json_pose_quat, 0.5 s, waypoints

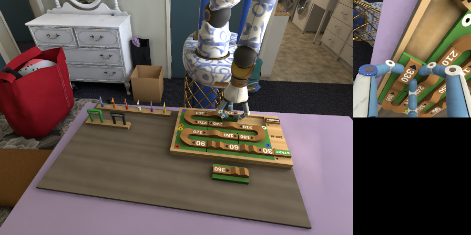R 354 71 53, 2 -3 -100, 100 -7 2, 29, tips 0 -26 132, 17 12 132, -17 12 132. Base. Camera 1018 -97 594, -76 -5 -65, -7 100 0
{"arm": {"position": [0.354, 0.071, 0.053], "rotation": [0.016, 0.733, 0.681, -0.004], "gripper": 0.029, "thumb": [0.000, -0.026, 0.132], "index": [0.017, 0.012, 0.132], "middle": [-0.017, 0.012, 0.132]}, "base": [0.000, 0.000, 0.000]}

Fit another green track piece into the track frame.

{"arm": {"position": [0.354, 0.068, 0.041], "gripper": 0.015, "thumb": [0.000, -0.018, 0.128], "index": [0.017, 0.005, 0.130], "middle": [-0.017, 0.005, 0.130]}}
